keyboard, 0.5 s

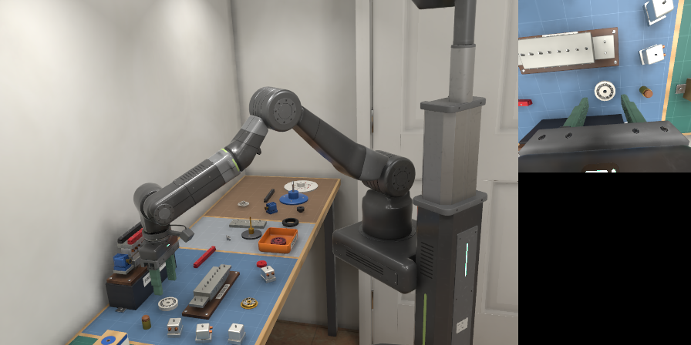R -284 621 1069, 0 100 1, -31 1 -95, 60. Camera 688, -2 31 95, 100 7 0

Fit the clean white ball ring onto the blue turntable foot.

> a1 f7 q1
